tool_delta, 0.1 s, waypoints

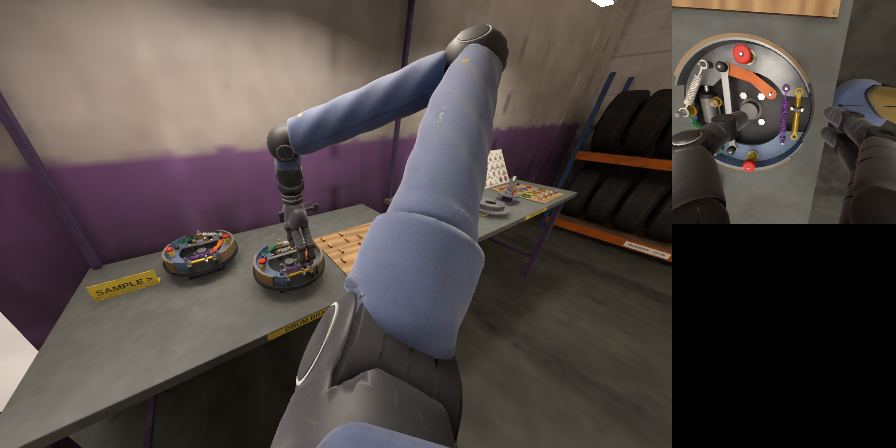R -127 424 632, 2 100 1, 50 1 -86, 100, tips 0 -60 177, 15 62 177, -15 63 177. Base. Head -76 27. Camera 577, 0 46 89, 100 0 0

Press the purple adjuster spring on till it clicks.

R498483423499500500501t500498500i500499501m500497501 B500500501 E503501
